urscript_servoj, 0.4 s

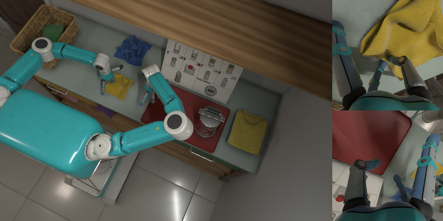R joints 108 80 -102 117 107 -75 -17, 410 -309 155, 1 0 -100, 34 94 0, 44, tips 0 -29 123, 92 0 112, 0 29 124, -93 0 111. L joints 84 20 -79 85 -97 83 -7, 431 -6 15, 0 1 -100, 2 -100 -1, 6, tips 0 7 124, 96 0 108, 0 -12 126, -94 0 110. Torso joints 380. Base. Camera -44 -583 1330, 31 14 -94, 40 -92 0
servoj([1.8865, 1.4031, -1.7765, 2.0484, 1.8649, -1.3039, -0.3011]) # right
rq_move(165) # right
set_thumb([0.000, -0.029, 0.123]) # right
set_index([0.092, 0.000, 0.112]) # right
set_middle([0.000, 0.029, 0.124]) # right
set_ring([-0.093, 0.000, 0.111]) # right
servoj([1.4655, 0.3411, -1.3723, 1.4795, -1.6983, 1.4568, -0.1283]) # left
rq_move(243) # left
set_thumb([0.000, 0.007, 0.124]) # left
set_index([0.096, 0.000, 0.108]) # left
set_middle([0.000, -0.012, 0.126]) # left
set_ring([-0.094, 0.000, 0.110]) # left
set_torso([0.380])
set_base([0.000, 0.000, 0.0000])

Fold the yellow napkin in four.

servoj([1.8854, 1.4020, -1.7765, 2.0441, 1.8662, -1.3043, -0.3047]) # right
set_thumb([0.000, -0.029, 0.124]) # right
set_index([0.096, 0.000, 0.109]) # right
set_ring([-0.095, 0.000, 0.109]) # right
servoj([1.4612, 0.3284, -1.3762, 1.4655, -1.7009, 1.4484, -0.1327]) # left
rq_move(255) # left
set_thumb([0.000, -0.005, 0.120]) # left
set_index([0.096, 0.000, 0.109]) # left
set_middle([0.000, 0.003, 0.118]) # left
set_ring([-0.096, 0.000, 0.109]) # left
